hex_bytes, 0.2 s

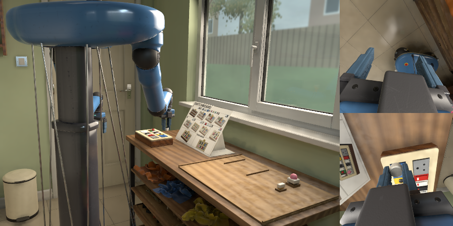R -14 432 1770, 0 100 1, -86 1 -51, 27. L -474 472 1823, 0 100 0, 94 0 -34, 94. Base. Camera 548, 0 18 98, 100 -2 0

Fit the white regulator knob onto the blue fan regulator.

68A7F28677E5820805FFF800800800800800800000800800800
